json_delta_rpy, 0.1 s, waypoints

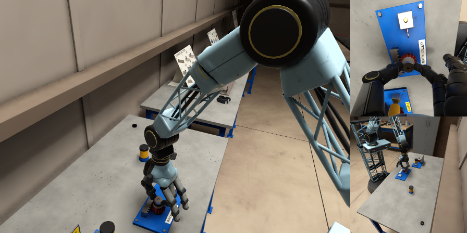R 647 101 80, 0 0 -100, -97 -23 0, 24, tips 0 -26 176, 30 95 176, 0 22 178, -30 95 176. Base. Camera 188 527 773, 60 -63 -49, -70 -71 6

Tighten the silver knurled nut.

{"arm": {"position": {"x": -0.3, "y": 0.1, "z": -0.1}, "rotation": {"roll": -0.1, "pitch": 0.0, "yaw": 1.0}, "grip": 0.06, "thumb": {"thumb_x": 0.0, "thumb_y": 3.0, "thumb_z": -1.0}, "index": {"index_x": 0.0, "index_y": 0.1, "index_z": -0.1}, "middle": {"middle_x": 0.0, "middle_y": -4.0, "middle_z": -1.0}, "ring": {"ring_x": 0.0, "ring_y": 0.6, "ring_z": -0.2}}, "base": {"forward": -0.7, "left": 0.0, "turn_left": 0.0}}
